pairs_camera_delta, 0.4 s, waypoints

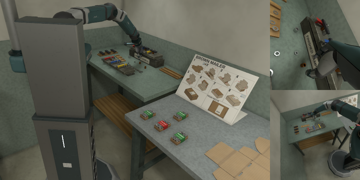R 43 -277 1741, 15 89 44, 28 -46 84, 29, tips 15 16 124, 15 77 125, 6 43 74. Base. Camera 1536, 4 -87 -50

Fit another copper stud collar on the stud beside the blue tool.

position x=+0 y=+12 z=+6 rotation rx=+0.2 ry=+0.2 rz=-0.3 grip=-1 thumb thumb_x=+0 thumb_y=-1 thumb_z=+0 index index_x=+0 index_y=+0 index_z=+0 middle middle_x=+0 middle_y=+0 middle_z=-1 | base forward=+0 left=+0 turn_left=+0.0
